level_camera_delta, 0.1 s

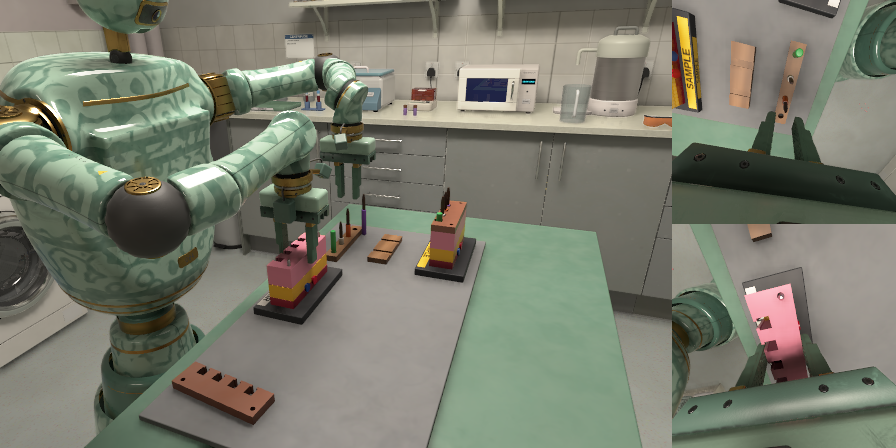R -81 374 753, 0 100 1, 92 0 -39, 45. L 16 339 976, 0 100 0, -92 0 39, 24. Base. Camera 468, -1 39 92, 100 3 0

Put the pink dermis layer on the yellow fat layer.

R499499500500500500515 L500500500500500500500
